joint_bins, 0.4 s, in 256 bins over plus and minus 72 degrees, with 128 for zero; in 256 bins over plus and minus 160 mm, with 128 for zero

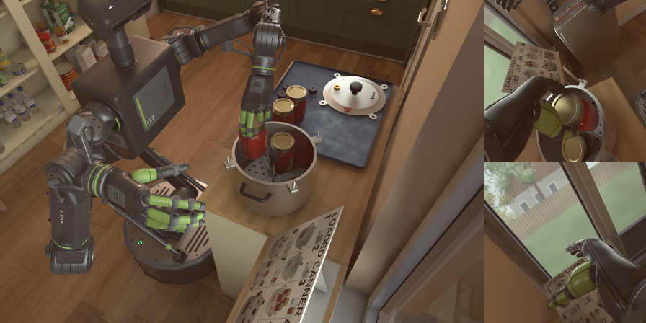R joints 50 55 12 120 59 -79 88, 477 -341 411, 69 68 -25, 72 -66 20, 96, tips 15 -12 123, 21 106 124, 4 106 125, -13 107 122, -28 104 102. L joints 111 30 -82 96 116 -70 -11, 428 2 245, 1 1 -100, -18 98 1, 64, tips 15 -7 125, 24 -87 126, 6 -85 125, -10 -42 56, -22 -42 51. Torso joints 295. Base. Camera 738 -608 898, -32 56 -77, 89 45 -4

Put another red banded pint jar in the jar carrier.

128 128 128 128 128 128 128 255 128 128 128 128 128 128 128 128 128 128 128 128 128 128 128 117 133 118 141 116 143 130 132 128 128 128 128 128 128 128 128 128 128 128 128 128 128 128 128 128 128 128
